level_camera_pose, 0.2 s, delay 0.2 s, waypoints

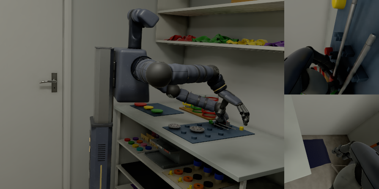R 400 324 1236, 0 100 0, 96 0 -29, 96, tips 15 -12 123, 21 106 124, 4 106 125, -13 107 122, -28 104 102. L 545 539 1953, -28 71 65, -88 9 -48, 9, tips 15 -35 124, 24 -59 125, 6 -61 125, -10 -40 62, -21 -39 56. Base. Camera 565, 1 19 98, 100 -5 0
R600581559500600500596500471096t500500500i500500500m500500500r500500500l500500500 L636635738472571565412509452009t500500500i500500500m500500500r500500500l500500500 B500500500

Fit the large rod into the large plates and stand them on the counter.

L636631738472571565412509453000t501486495i498509497m500507498r500499495l500499496
